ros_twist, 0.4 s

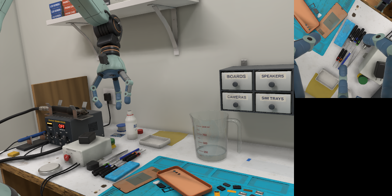R 387 -12 997, -27 -24 -93, -5 97 -24, 81, tips 0 -51 147, 41 24 146, -40 24 146. Camera -174 -573 1147, 78 60 -18, 60 -80 -9

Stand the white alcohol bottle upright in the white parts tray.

twist: {linear: {x: 0.064, y: 0.154, z: -0.092}, angular: {x: 0.42, y: -0.35, z: -1.01}}
gripper: {position: 0.084}
thumb: {thumb_x: 0.000, thumb_y: 0.000, thumb_z: 0.000}
index: {index_x: 0.000, index_y: 0.000, index_z: 0.000}
middle: {middle_x: 0.000, middle_y: 0.000, middle_z: 0.000}
